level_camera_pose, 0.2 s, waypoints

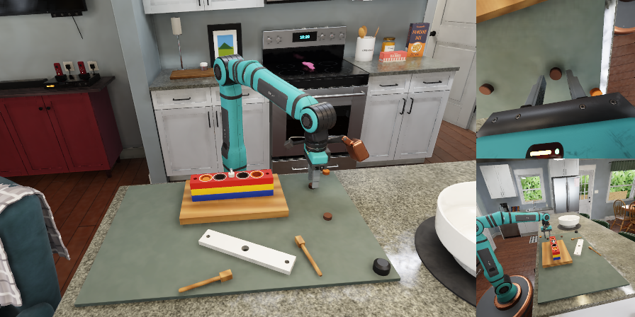R 222 569 864, 0 100 0, -5 0 100, 40. Base. Camera 610, -3 48 88, 100 5 0
R556642466500600500495500600040 B500500500

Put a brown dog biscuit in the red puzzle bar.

R556644466500600500495500600040
